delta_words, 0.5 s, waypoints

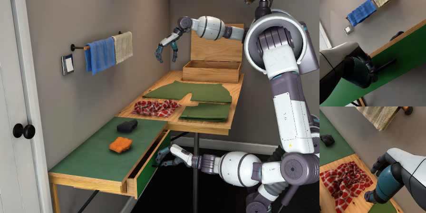R 42 401 2197, 1 100 0, -99 1 -16, 60, tips 21 17 153, 30 98 154, 6 98 154. L -5 783 1542, -77 58 26, 55 81 -19, 0, tips 23 -49 152, 32 -65 154, 6 -63 152. Base. Camera 1491, -1 31 95, 100 2 0

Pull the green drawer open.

R right 0 close 1t500500500i500500500m500500500 L right 114 up 4 near 32 tipaway 0t503470486i497521490m501506496 B500500500
